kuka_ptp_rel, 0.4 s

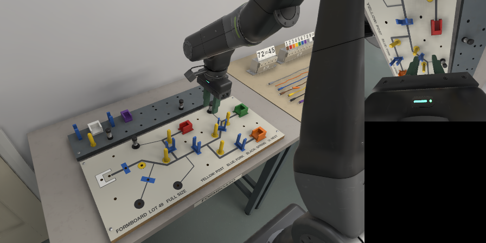R joints 4 34 90 0 56 86, 524 -101 113, 0 0 -100, 100 0 0, 35. Torso joints 434. Base. Camera 100 306 591, 60 -41 -69, -55 -83 2

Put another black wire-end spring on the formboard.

PTP_REL {A1 -1.56, A2 8.83, A3 -15.84, A4 0.01, A5 7.00, A6 1.54}
